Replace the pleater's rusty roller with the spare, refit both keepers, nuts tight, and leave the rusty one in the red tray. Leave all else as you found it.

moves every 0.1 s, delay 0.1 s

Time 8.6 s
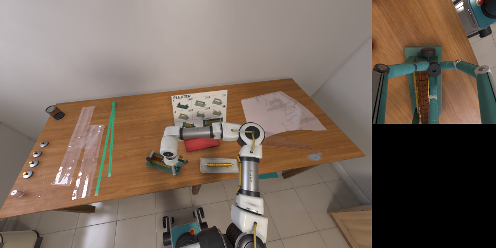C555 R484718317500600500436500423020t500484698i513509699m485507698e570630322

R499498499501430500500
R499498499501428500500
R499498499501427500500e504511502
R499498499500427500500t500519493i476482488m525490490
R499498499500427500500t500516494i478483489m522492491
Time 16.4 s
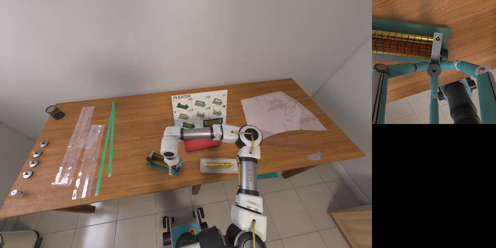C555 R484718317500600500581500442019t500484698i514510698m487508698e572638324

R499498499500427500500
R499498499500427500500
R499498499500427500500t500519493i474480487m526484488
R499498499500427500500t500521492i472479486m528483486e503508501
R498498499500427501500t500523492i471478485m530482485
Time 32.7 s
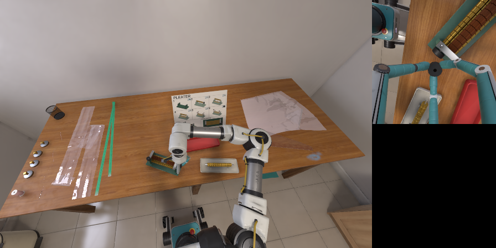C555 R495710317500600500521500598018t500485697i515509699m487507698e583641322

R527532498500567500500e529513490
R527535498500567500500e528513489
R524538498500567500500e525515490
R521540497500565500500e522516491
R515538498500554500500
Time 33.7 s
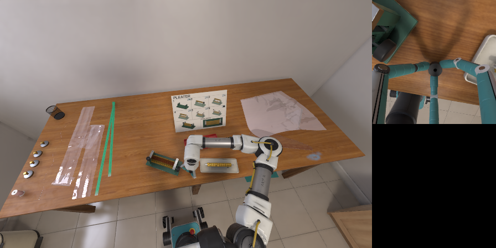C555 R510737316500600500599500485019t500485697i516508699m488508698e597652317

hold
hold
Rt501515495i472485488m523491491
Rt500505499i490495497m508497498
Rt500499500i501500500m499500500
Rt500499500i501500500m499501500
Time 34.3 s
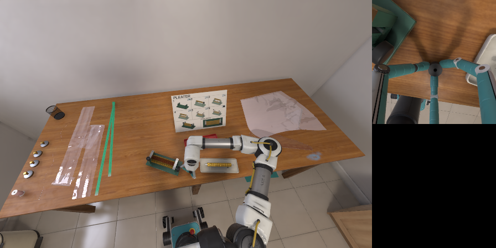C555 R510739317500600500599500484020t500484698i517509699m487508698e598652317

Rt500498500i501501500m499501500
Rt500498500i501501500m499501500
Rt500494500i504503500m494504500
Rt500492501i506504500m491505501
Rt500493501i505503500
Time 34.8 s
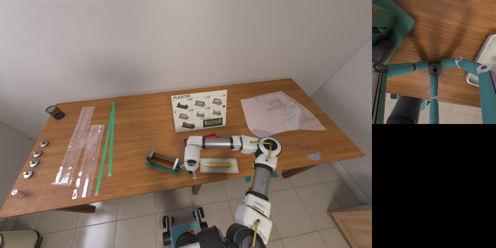C555 R510739316500600500599500484031t500479698i521511699m482511698e598652317

Rt500496501i502502500
Rt500498501
Rm499500500
R499497499t500499500
R499491499
R499484499500501500500
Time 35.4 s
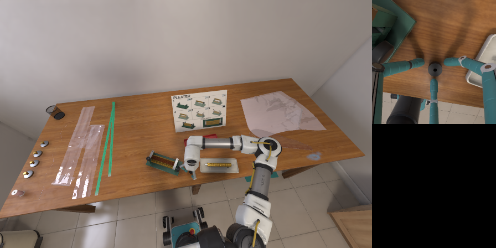C555 R510739316500600500599500484042t500472699i524514699m476514699e598652317

R499476499500504500500
R497470499500509499500
R491460501500518499500
R483452502500528500500e488475503
R471448506500539500500e476470507
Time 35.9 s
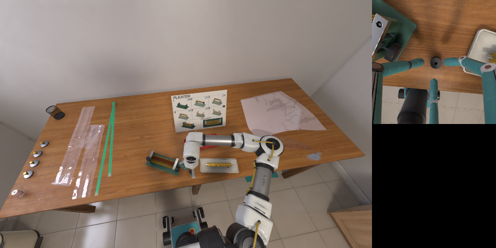C555 R508725317500600500594500467043t500472699i524514699m476514699e596646317

R459450508500548500500
R448458510500553500500
R441466511500556500500
R436474512500557500500
R434481512500558500500e439479509
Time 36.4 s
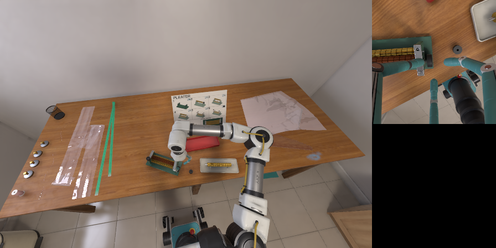C555 R491710321500600500554499416043t500472699i524514699m476514699e581636321

R432488513500558500500
R432492513500559500500
R432496514501560500500
R432500514501561500500
R434505513501562500500
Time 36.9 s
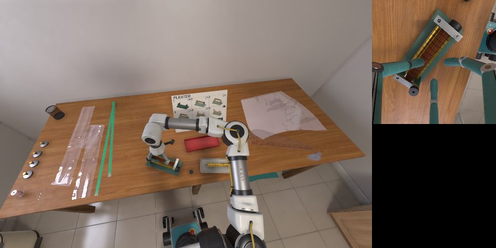C555 R460705327501600499465499406043t500472699i524514699m476514699e548628323

R438508512501563501500
R451511509501559501500
R465512506501551501500
R481510503501534501500
hold
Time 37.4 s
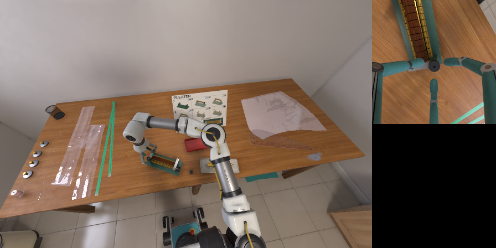C555 R443709331500600499411500454043t500472699i524514699m476514699e532629321

hold
hold
hold
R500507499501500500500
R500514499
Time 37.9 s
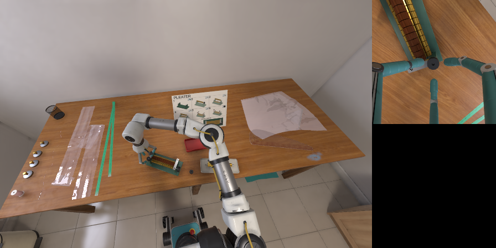C555 R441710331499600499407499463043t500472699i524514699m476514699e530629321

R500520499501500499500
R500519499
R499513498
hold
R500502498
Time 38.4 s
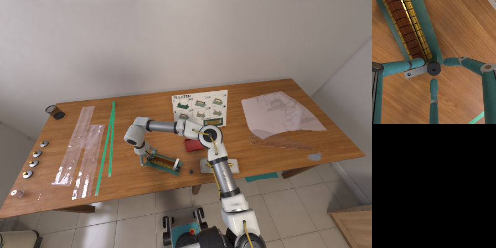C555 R442717331500600500407500463043t500472699i524514699m476514699e529632321

hold
hold
hold
R499499499t500505500i495497500m504497500
Rt500511500i490494500m509495500
Rt500511500i490494500m510494500
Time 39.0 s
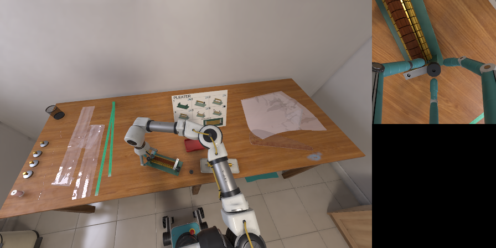C555 R442718331500600500407500463037t500475699i522512699m478512699e530633321

Rt500502500i499499500m501500500
Rt500506498i492495497m508496497
Rt500515494i481489491m518490492
Rt500523491i472484487m527484488
Rt500518493i477487490m521488491
R499498499500496500500m522487491
R499498499500487500500t500520493i474486489m526485489
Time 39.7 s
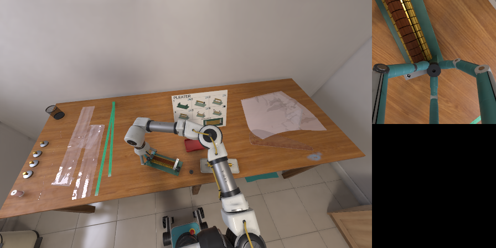C555 R442718331500600500407500463020t500483698i514508698m486508698e529633321

R499498499500472500500t500522491i471484486m529483486
R499498499500453500500t500524491i469483485m530482485
R499498499500439500500
R499498499500431500500t500520493i472485488m527484488
R498498499500428500500t500523491i469483485m530482485
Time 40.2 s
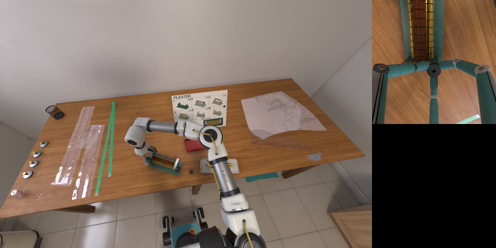C555 R442718331500600500433500426019t500484698i514508698m486508698e530635322

R498498499500428500500
R498498499501427500500e500506501
R499498499501427500500
R499498498501427500500
R499498498500428500500
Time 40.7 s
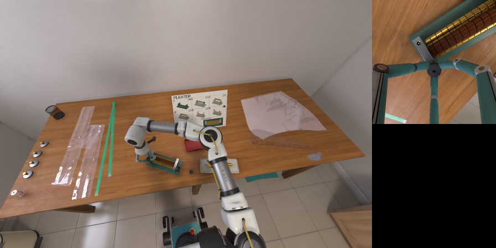C555 R441718332500600500529500404019t500484698i514508698m486508698e530638323

R499498499500428500500
R499498499500427500500
R499498498500427500500
R499498498500427500500
R499498498500428500500
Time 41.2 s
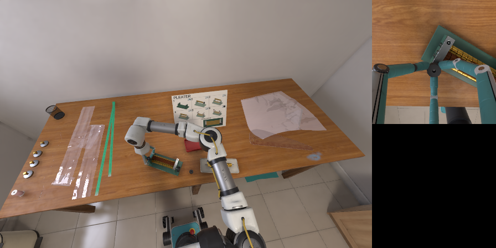C555 R442718332500600499597500476019t500484698i514508698m486508698e530642324

R499498498500428500500
R499498499500427500500
R499498499500427500500
R499498499500427501500
R500498499500427500500t500522492i469484486m532482485
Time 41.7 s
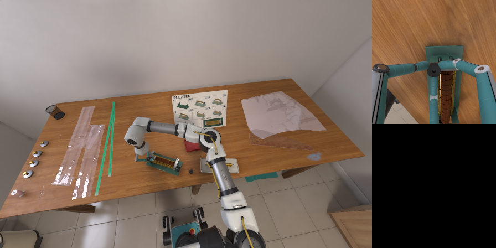C555 R441718332501600500562500579019t500484698i513508698m485508698e530645324

R500498499500427500500
R500498499500428500500t500519493i474486488m528485487
R500498499500428500500t500521492i471485486m530484485
R500498499500428500500t500523491i470484485m532483484e500500500
R499498499500440500500t500523492
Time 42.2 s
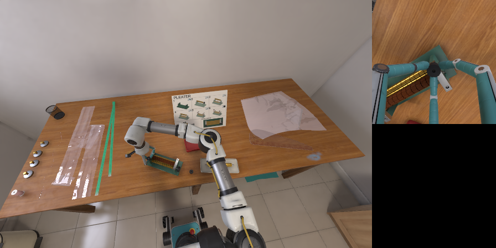C555 R442718332500600500464500593019t500484698i513508698m486508698e530647324

R499498499500462500500t500520493i473485487m529484486
R499498499500482500500t500522492i470484486m532483485
hold
Rt500520493i473486488m529484487
Rt500523491i469484485m532483484
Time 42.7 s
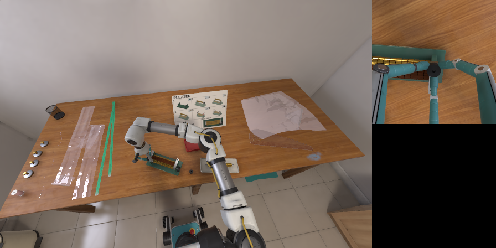C555 R442718332500600500427500569019t500484698i513508698m486508698e530647324

Rt500517494i477488490m525487489
R499498499500502500500t500506498i492496497m509495497
R499498499500504500500t500499500i501500500m499500500
R499498499500509500500t500499500i501501500m499501500
R499498499500516500500t500499500i501501500m498501500
R500499499500534500500t500499500i501501500
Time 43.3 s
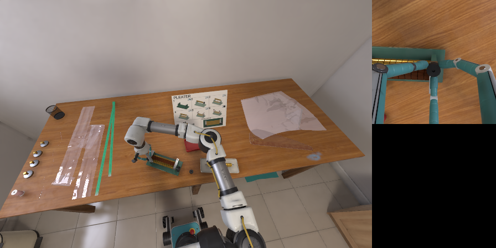C555 R441718332500600500432500573024t500481698i516508699m484509698e530646324

R500499499500552500500t500498500i502502500m498501500
R500500499500565500500i501501500
R499499499500570500500i503502500m498501500
R499499499500572500500t500498501m498501501
R499499499500572500500t500498501i503502501m498502501
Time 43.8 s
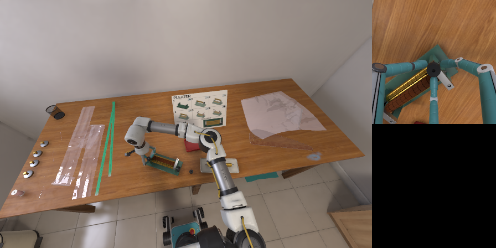C555 R441718332500600500503500600029t500479698i518510699m481510699e530646324

R500499499500573500500t500497501
R500499499500573500500m499501500
R500499499500573500500
R499499498500572500500m499500500e500493499
R499499498500572500500
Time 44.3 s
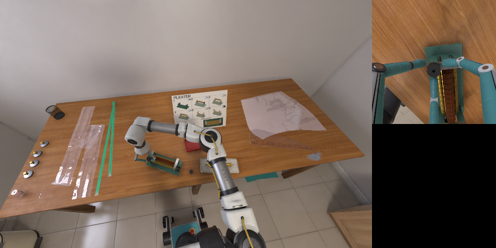C555 R442718332500600500588500548035t500476699i521512700m479512699e530644324

R499499498500572500500
R500499499500573500500
R500499499500573500500
R500499499500573500500
R499500498500573500500
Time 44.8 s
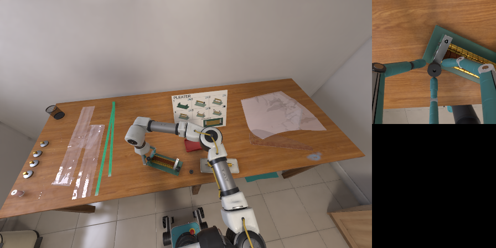C555 R442718332499600500580501440035t500476699i521512700m479512699e531641324

R499499498500572500500
R499499499500572500500
R499499499500572500500e498492498
R500499499500573500500
R499499498499573500500
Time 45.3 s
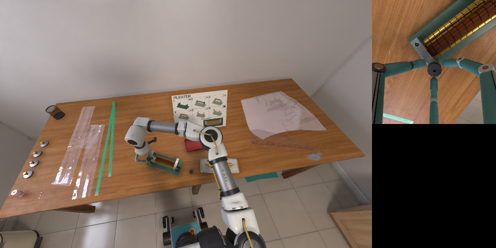C555 R442718331500600500489500401035t500476699i521512700m479512699e530637323

R499499499500573500500
R499499499500572500500
R500499499500569500500
R499499499500549500500
R499499499500527500500
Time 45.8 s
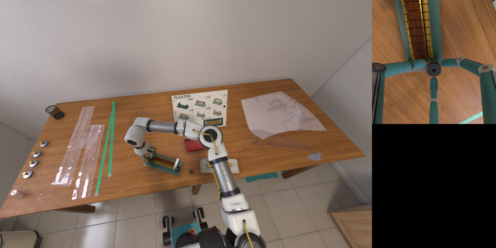C555 R442717331500600501411500454035t500476699i521512700m479512699e530633322

hold
hold
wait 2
R500499498500499500500t500505500i495497500m505497500
R500499498500497500500t500511500i490494500m509495500
R500499498500491500500t500504499i495497498m505497498
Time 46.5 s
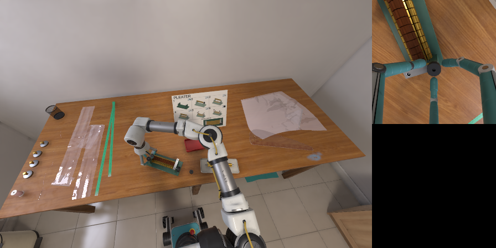C555 R442717331500600500408500461033t500477699i520511700m480511699e530633321

R499499499500483500500t500512496i484491494m515491494
R499499499500465500500t500521491i473484487m527485487
R499498499500448500500t500526490i468480485m533482485e500507502
R499498499500435500500i470480485
R499498499500430500500
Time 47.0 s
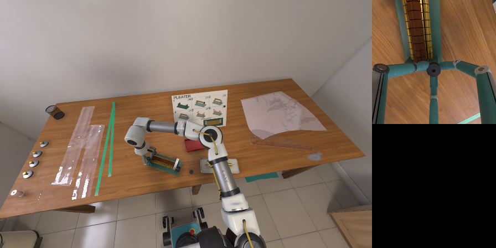C555 R442718331500600500433500426019t500484698i512509698m486508698e530635322

R499498499500428500500i471479485
R499498499501428500500m530482486
R499498499501428500500
R499498500501427500500
R499498500500427500500
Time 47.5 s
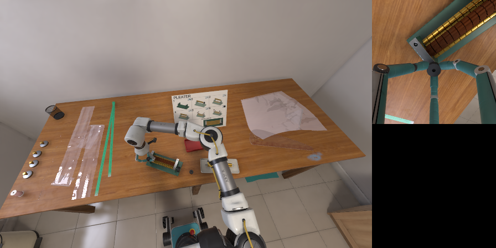C555 R442717331500600500528500404019t500484698i513509698m487508698e530639323

R499498500500427500500i471478484m530482485e500507501
R499498499500428500500
R499498499500428500500
R498498499500427500500
R498498499500427501500
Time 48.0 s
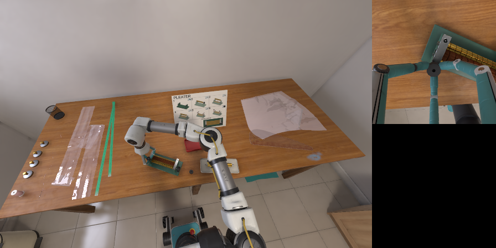C555 R442718331500600499597500476019t500484698i513509698m487508698e530642324

R498498499500427501500
R499498499500427501500i472477485
R498498499500427500500
R498498499501428500500
R498498498500428500500
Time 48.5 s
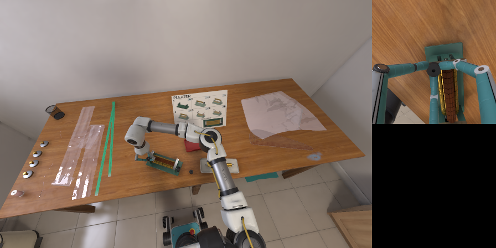C555 R442718331500600499570500572019t500484698i513509698m486508698e530645324

R499498498500427500500
R499498498500427500500e500501500
R499498498500427500500
R499498498500427500500i472476484m530481485
R499498498500431500500
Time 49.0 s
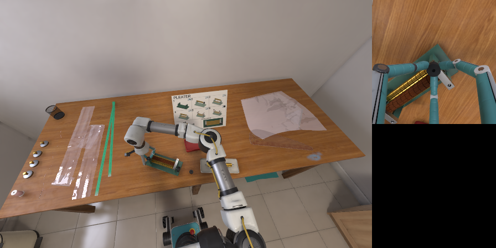C555 R442718331501600500484500599019t500484698i513508698m487508698e530646324

R499498498500451500500
R499498498500473500500
hold
hold
hold
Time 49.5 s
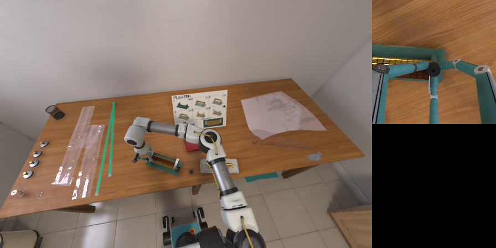C555 R441718331500600500428500569019t500483698i513508698m486508698e530647324

Ri473476485
Rt500513496i486487494m516490494
R500498498500502500500t500501500i499500500m500500501
R500498498500506500500t500499500i501501500m499500500
R500498499500512500500t500498500m499501500
R499499499500525500500i501500499m499500499
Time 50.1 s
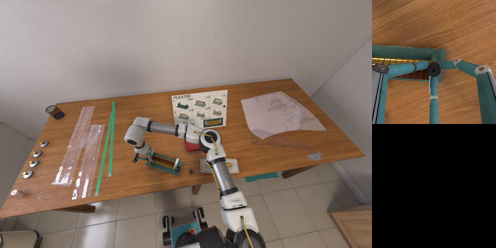C555 R442717331500600500430500571023t500482698i515510699m484509699e530647324

R499499499500544500500t500498500i502501500m499500500
R499499499500559500500t500498500i503501500m498500499
R500499499500568500500i502501500
R500499499500571500500t500499500i503501500m498501500
R500500499500573500500t500498501i503501501m498502501
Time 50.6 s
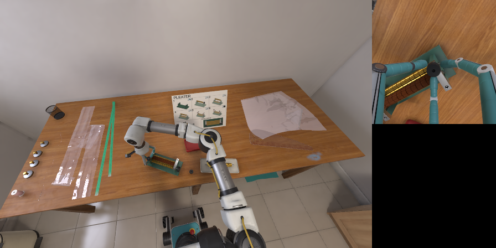C555 R442717332500600500503500600029t500479698i518511699m482510698e530646324

R499499499500573500500t500498501i503501501m498502501
R499499499500573500500t500498501m498501501e500494499
R499499499500572500500i501501500
R500499499500572500500t500499500
R500499498500572500500
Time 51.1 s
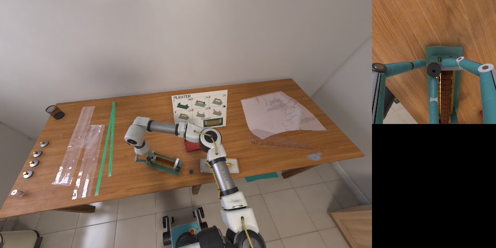C555 R441718332500600500582500557035t500476700i521512699m479512700e530644324

R500499499500573500500
R500499499500573500500
R499499499500573500500
R499499499500573500500
R499499499500572500500
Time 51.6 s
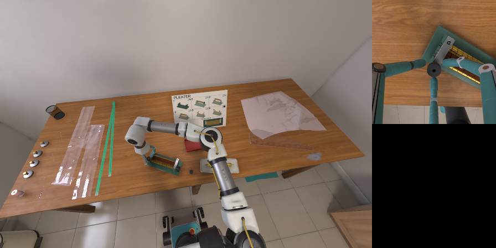C555 R442718332499600500591500458035t500476699i521512699m479512700e531642324

R499499498500572500500e498491498
R500499498500572500500
R499499498500573500500
R499499499500573500500
R499499499499573500500
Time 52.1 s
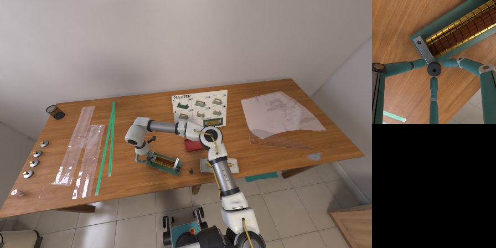C555 R441718332499600500499500400035t500476699i521512699m479512700e530638323

R499499499500573500500
R500499499500572500500
R499499498500572500500
R500500499500560500500
R499499499500538500500
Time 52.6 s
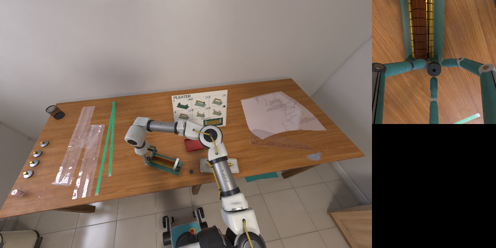C555 R442718332500600501419500441035t500476699i521512699m479512700e530635322

hold
hold
hold
hold
R499499498500499500500t500503500i498499500m503499500
R499499498500497500500t500508500i493496500m508496500
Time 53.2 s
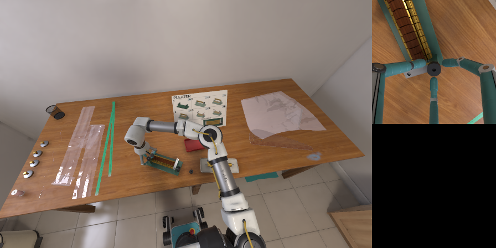C555 R441718332500600501408500461035t500476699i521512699m479512700e530634322

R500499498500491500500t500501500i499499500m502499500
R500499499500483500500t500508498i490494497m510494497
R500499499500465500500t500517494i480488492m520488491
R499499499500448500500t500525491i471483487m529483486
R499499499500435500500t500522492m529485487
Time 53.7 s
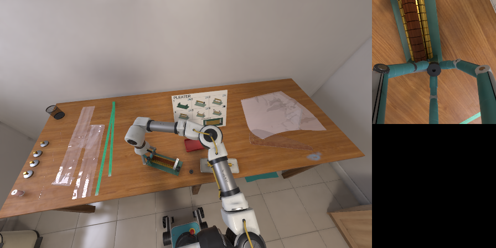C555 R442718332500600500426500432020t500483698i514509698m485507698e530635322

R499499499500430500500t500517494i479486491m524489490
R499499499501428500500m524490491e500507502
R499499499501428500500t500519494i476483489m528488489
R499499499501428500500t500522492i472481487m531486487
R499499499500427500500t500520493i474483488m528487488
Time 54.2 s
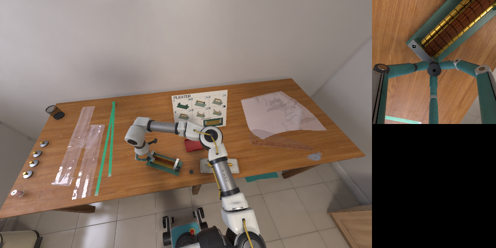C555 R441717331499600500508500400019t500484698i514509698m486507699e530637323

R500499499500427500500t500522492i471481486m530486486
R500499499500427500500t500516494i478485490m524490490
R499498499501428500500t500519493i475483488m527488488
R499498499501428500500t500521492i472481486m531486486
R499499499501427500500t500520493i474482487m529488487
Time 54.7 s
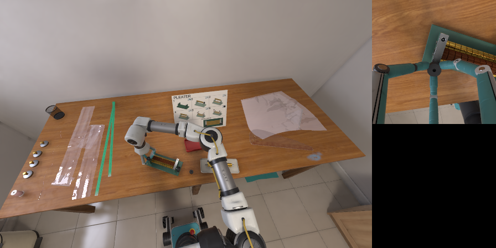C555 R442717331500600499590500457019t500484698i514509698m486507699e531641324

R499498499500427500500t500516495i478485490m525490490
R499498499500427500500t500517494i476484489m527489489
R499499500500428500500t500520493i473482487m530487487
R499499500500428500500t500523492i470480485m533486485
R499499500500427500500t500524491i468479484m535485484e500503500
